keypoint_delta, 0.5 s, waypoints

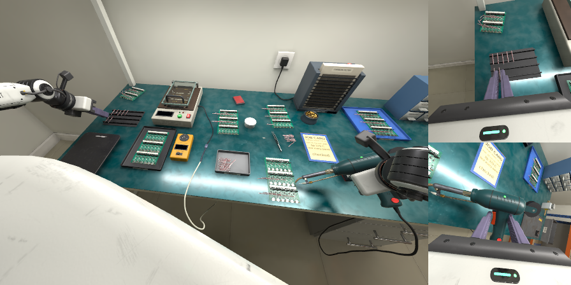R 451 401 206, 54 76 35, 80 -60 7, 46. L -509 462 558, 6 82 57, 100 -1 -10, 7. Base. Head 27 50. Camera 519, 0 76 64, 100 0 0

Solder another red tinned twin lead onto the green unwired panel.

R500499500503498500496503499 L500514500503501501494500502 B500500500 E499500
